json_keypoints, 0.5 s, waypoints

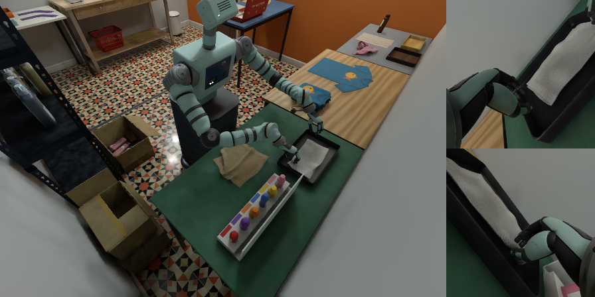R 633 -16 28, 34 0 -94, 93 17 33, 12, tips 13 31 104, 17 55 105, 3 55 105. L 632 208 67, 26 -4 -97, -95 16 -26, 19, tips 13 -24 104, 18 -54 105, 4 -55 105. Base. Camera 777 -708 848, -42 48 -77, 74 67 1
{"right": {"points": [592.9, -16.2, 141.1, 618.5, -19.2, 22.8, 648.0, -13.7, 33.3], "thumb": [13.0, 30.9, 104.1], "index": [17.4, 55.3, 105.4], "middle": [3.2, 55.4, 105.5]}, "left": {"points": [601.1, 213.5, 183.3, 613.7, 211.5, 62.4, 650.3, 205.2, 72.5], "thumb": [12.7, -23.7, 104.3], "index": [18.1, -54.4, 105.0], "middle": [3.9, -55.3, 104.9]}, "base": [0.0, 0.0, 0.000]}

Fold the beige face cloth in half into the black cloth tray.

{"right": {"points": [584.2, -22.8, 194.6, 594.4, -21.6, 73.3, 633.2, -15.2, 83.4], "thumb": [12.8, 22.4, 104.3], "index": [17.3, 55.3, 105.6], "middle": [3.2, 56.1, 104.7]}, "left": {"points": [601.1, 213.5, 183.2, 613.7, 211.4, 62.4, 650.3, 205.1, 72.4], "thumb": [12.9, -23.2, 104.1], "index": [18.1, -54.6, 105.0], "middle": [4.0, -55.5, 104.8]}, "base": [-0.1, 0.1, 0.000]}
